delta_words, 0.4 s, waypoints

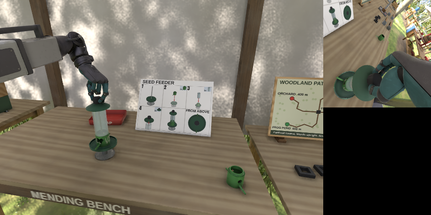R -261 237 711, -14 99 -10, 94 10 -33, 25, tips 15 25 121, 23 66 122, 5 66 121, -8 30 73, -16 31 63. Base. Camera 507, 0 36 93, 100 1 0

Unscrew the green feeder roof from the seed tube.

R up 1 away 3 ccw 49 close 15t502525491i499488497m500491497r500498494l500499495 B500500500
